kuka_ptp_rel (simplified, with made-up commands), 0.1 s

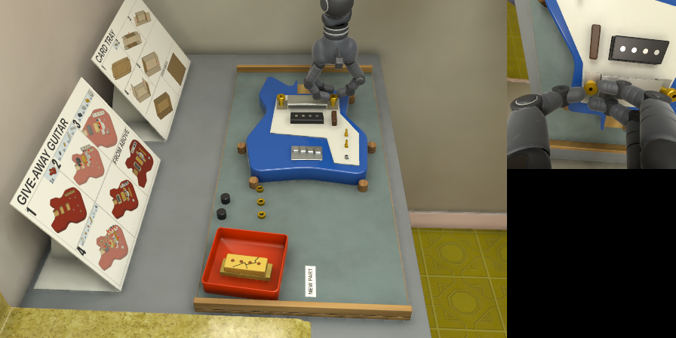R joints 120 52 -120 101 -81 17 117, 753 -421 82, -1 1 -100, 95 31 -1, 10, tips 0 -21 159, 15 19 161, -15 5 157. Torso joints 547. Base. Camera 490 762 911, 29 -68 -67, -93 -35 -5

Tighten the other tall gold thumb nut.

PTP_REL {A1 0.70, A2 -0.31, A3 -1.09, A4 0.08, A5 0.80, A6 0.34, A7 -9.24}
GRIP(19.5)
SET_thumb({thumb_x 0.0, thumb_y -1.3, thumb_z 0.0})
SET_middle({middle_x 0.0, middle_y 5.8, middle_z 1.0})
